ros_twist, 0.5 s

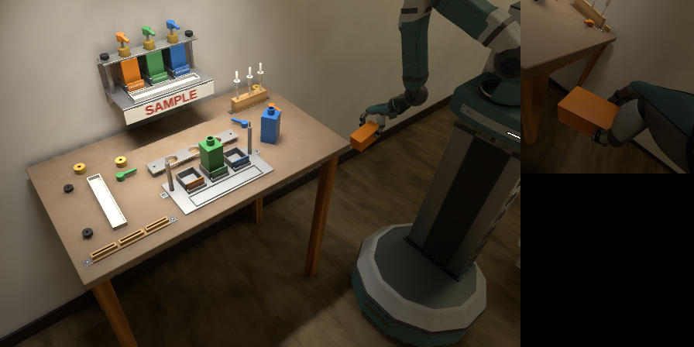R 126 -351 816, 10 -1 -99, 0 -100 1, 47, tips 14 16 124, 21 78 125, 4 79 125. Base. Camera 1219 369 1720, -46 -58 -67, -79 61 2

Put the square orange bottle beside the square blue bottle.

twist: {linear: {x: 0.028, y: -0.095, z: 0.143}, angular: {x: -0.12, y: 0.40, z: 0.57}}
gripper: {position: 0.033}
thumb: {thumb_x: 0.003, thumb_y: 0.000, thumb_z: 0.000}
index: {index_x: 0.000, index_y: 0.000, index_z: 0.000}
middle: {middle_x: 0.001, middle_y: 0.002, middle_z: 0.002}
cmd_vel: {linear: {x: 0.000, y: 0.000}, angular: {z: 0.000}}
